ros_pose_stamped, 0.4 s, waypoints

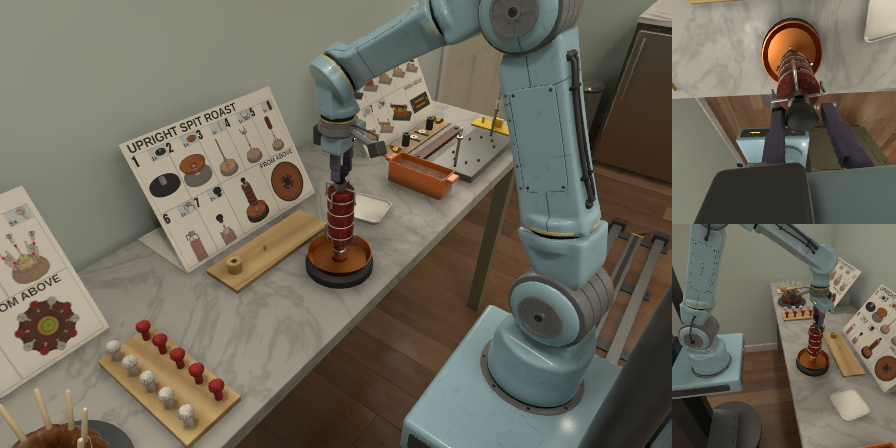R 497 -20 246, 0 1 -100, 16 -99 -1, 38. Base. Camera 5 611 722, 49 -63 -60, -78 -62 1
pose: {position: {x: 0.4973, y: -0.0205, z: 0.2464}, orientation: {x: -0.997, y: -0.079, z: 0.000, w: 0.005}}
gripper: {position: 0.0375}
base: {forward: 0.0000, left: 0.0000, turn_left: 0.000}

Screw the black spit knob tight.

pose: {position: {x: 0.4854, y: -0.0274, z: 0.2462}, orientation: {x: -0.880, y: -0.475, z: -0.001, w: 0.005}}
